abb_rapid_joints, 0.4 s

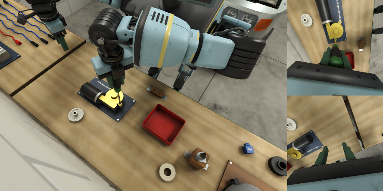R joints 152 58 -97 106 -70 103 -116, 470 -313 1025, 0 -1 -100, -26 -96 1, 46. L joints 155 12 -99 81 121 -92 132, 503 15 1049, 1 -1 -100, -90 44 -1, 29. Torso joints 322. Base. Camera 727 269 1494, -45 -28 -85, -57 82 3
T_ROB_R: MoveAbsJ [152.5,57.9,-97.0,105.7,-70.1,103.5,-115.5], vmax, fine, tool0;
T_ROB_R: g_MoveTo 46.4;
T_ROB_L: MoveAbsJ [154.6,11.8,-99.2,81.3,120.9,-92.0,131.8], vmax, fine, tool0;
T_ROB_L: g_MoveTo 29.2;
Set_torso [322.3];
Set_base [0.0,0.0,0.0];

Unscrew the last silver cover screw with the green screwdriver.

T_ROB_L: MoveAbsJ [152.8,12.0,-96.1,80.7,119.1,-94.4,117.8], vmax, fine, tool0;
T_ROB_L: g_MoveTo 0.4;
Set_base [-0.1,0.0,0.0];
